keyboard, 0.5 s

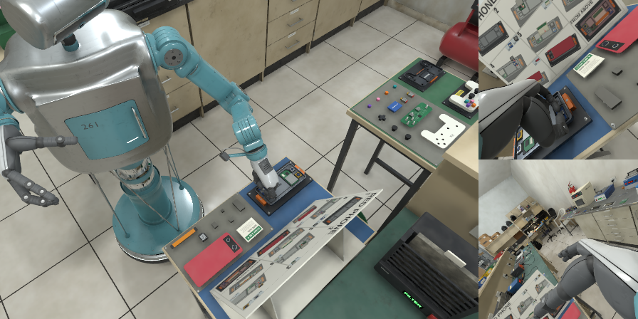R -344 502 349, 97 23 -9, -13 19 -97, 96, tips 15 -12 123, 21 106 124, 4 106 125. L 57 909 536, -3 100 4, -66 -5 75, 1, tips 17 -35 106, 19 -56 108, 6 -45 63. Base. Camera 930, -2 81 59, 100 2 0

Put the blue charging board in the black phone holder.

L> f2 x1 thumb 0 2 1 index -1 -3 2
